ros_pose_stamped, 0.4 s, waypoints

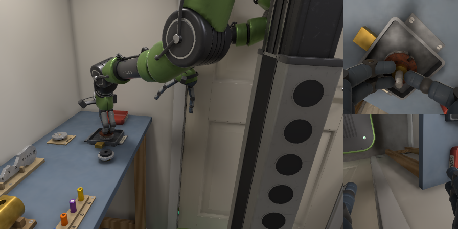R 201 -222 112, 35 0 -94, 94 0 35, 126, tips 0 -75 146, 12 74 147, -12 74 147. L 434 -79 33, 0 0 -100, 57 -82 0, 11, tips 0 13 128, 12 -15 131, -12 -15 131. Base. Camera 139 626 385, 8 -93 -36, -99 -10 4
right_pose: {position: {x: 0.2013, y: -0.2219, z: 0.1118}, orientation: {x: 0.695, y: 0.698, z: 0.124, w: 0.124}}
right_gripper: {position: 0.1261}
right_thumb: {thumb_x: 0.0000, thumb_y: -0.0749, thumb_z: 0.1456}
right_index: {index_x: 0.0115, index_y: 0.0737, index_z: 0.1467}
right_middle: {middle_x: -0.0115, middle_y: 0.0737, middle_z: 0.1467}
left_pose: {position: {x: 0.4338, y: -0.0786, z: 0.0325}, orientation: {x: 0.954, y: 0.300, z: 0.000, w: 0.001}}
left_gripper: {position: 0.0108}
left_thumb: {thumb_x: 0.0000, thumb_y: 0.0131, thumb_z: 0.1284}
left_index: {index_x: 0.0115, index_y: -0.0149, index_z: 0.1309}
left_middle: {middle_x: -0.0115, middle_y: -0.0149, middle_z: 0.1309}
base: {forward: 0.0000, left: 0.0000, turn_left: 0.000}

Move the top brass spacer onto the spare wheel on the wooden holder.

right_pose: {position: {x: 0.2013, y: -0.2218, z: 0.1118}, orientation: {x: 0.695, y: 0.698, z: 0.124, w: 0.124}}
right_index: {index_x: 0.0115, index_y: 0.0736, index_z: 0.1467}
right_middle: {middle_x: -0.0115, middle_y: 0.0736, middle_z: 0.1467}
left_pose: {position: {x: 0.4339, y: -0.0782, z: 0.0581}, orientation: {x: 0.954, y: 0.300, z: 0.000, w: 0.001}}
left_gripper: {position: 0.0000}
left_thumb: {thumb_x: 0.0000, thumb_y: 0.0096, thumb_z: 0.1268}
left_index: {index_x: 0.0115, index_y: -0.0100, index_z: 0.1290}
left_middle: {middle_x: -0.0115, middle_y: -0.0100, middle_z: 0.1290}
